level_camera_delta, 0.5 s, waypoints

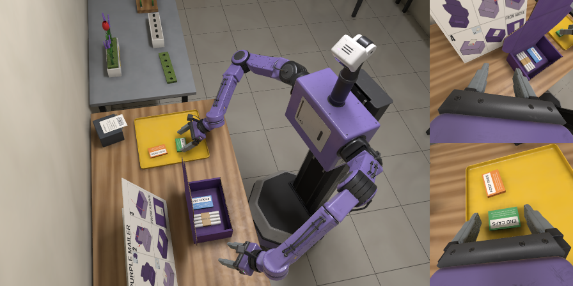R -88 1447 990, -73 67 -15, -20 0 98, 94. L 103 1256 390, -65 67 36, 48 0 88, 54. Base. Camera 2274, 4 83 56, 100 -5 0

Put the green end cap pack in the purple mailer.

R491528498500500500500 L500500500 B500500500
